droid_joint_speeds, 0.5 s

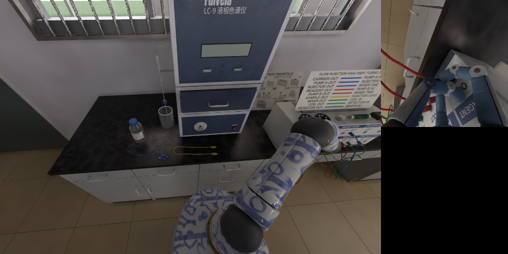R joints 49 56 -23 79 65 50 -102, 435 -501 44, 50 -3 -86, 86 -5 50, 15, tips 0 28 102, 8 -5 122, -8 -5 122. Torso joints 544. Base. Head -5 47. Camera 17 144 748, 68 -6 -73, -9 -100 0

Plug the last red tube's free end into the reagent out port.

[0.04, -0.01, 0.00, 0.02, 0.00, 0.02, -0.05, 0.92, 0.000, 0.000, -0.004, 0.000, 0.000, 0.000, 0.000, 0.000, 0.000, 0.000, 0.001, 0.000, 0.004, 0.00, 0.00]
